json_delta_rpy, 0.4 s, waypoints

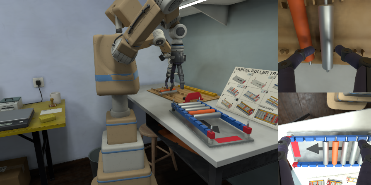R 270 -278 245, 0 0 -100, 0 100 0, 126, tips 0 -74 146, 0 74 147. L 439 382 65, -5 15 -99, 26 -95 -16, 39, tips 0 28 146, 0 -27 146. Base. Camera -37 -1136 428, 14 96 -24, 99 -15 -3

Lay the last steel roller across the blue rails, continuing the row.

{"right": {"position": {"x": 0.2, "y": 0.4, "z": 0.2}, "rotation": {"roll": -0.3, "pitch": 0.0, "yaw": 0.0}, "index": {"index_x": 0.0, "index_y": -0.1, "index_z": 0.0}}, "left": {"position": {"x": -0.1, "y": -0.4, "z": -31.0}, "rotation": {"roll": -0.1, "pitch": -0.2, "yaw": 0.5}, "grip": 0.27, "thumb": {"thumb_x": 0.0, "thumb_y": -4.0, "thumb_z": 0.0}, "index": {"index_x": 0.0, "index_y": 4.0, "index_z": 0.0}}, "base": {"forward": 0.1, "left": 0.3, "turn_left": 0.1}}
